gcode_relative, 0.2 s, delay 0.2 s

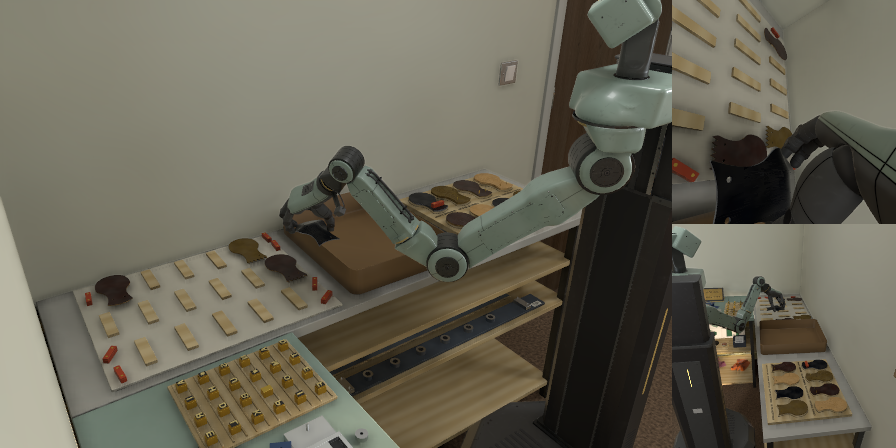R 521 -520 160, -34 -32 -89, 74 -68 -4, 84, tips 19 5 148, 31 109 150, 8 107 150, -13 49 78. Base. Camera 1202 705 879, -47 -76 -45, -84 54 -2

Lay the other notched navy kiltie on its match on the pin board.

G91 G1 X0.0 Y0.0 Z0.0 A0.0 B0.0 C0.0 S81.6
M100 (base) -59.2 0.0 0.0
